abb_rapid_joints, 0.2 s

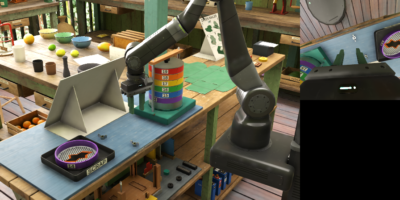R joints -32 30 96 0 54 51, 464 173 166, 0 -1 -100, 32 95 -1, 38. Torso joints 528. Camera -261 1218 796, 49 -77 -42, -84 -54 0
MoveAbsJ [-31.8,30.4,96.1,-0.3,53.6,50.9], vmax, fine, tool0;
g_MoveTo 38.0;
Set_torso [527.8];

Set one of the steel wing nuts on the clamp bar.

MoveAbsJ [-33.5,33.8,97.2,-0.1,49.0,43.8], vmax, fine, tool0;
